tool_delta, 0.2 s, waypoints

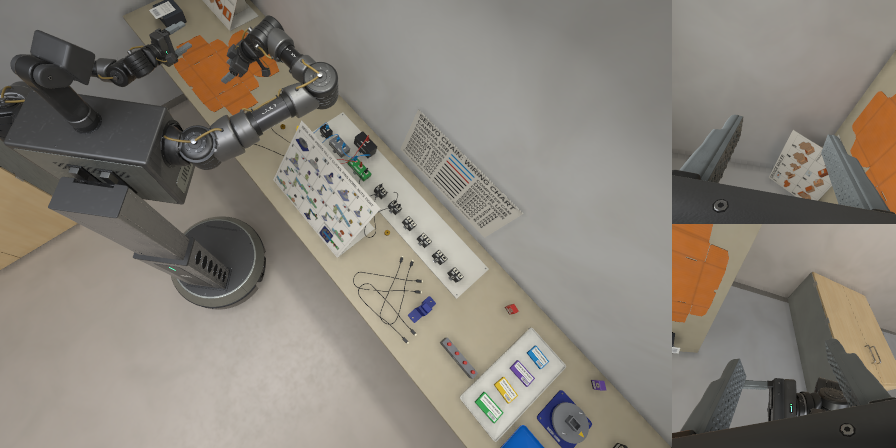R -325 1022 922, -66 75 9, -13 0 -99, 72. L -499 1024 1078, 58 13 80, -2 99 -15, 72. Base. Camera 2284, 6 94 32, 100 -6 0

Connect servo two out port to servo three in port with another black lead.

R500501499500500500500 L502500499500500500500 B502500512
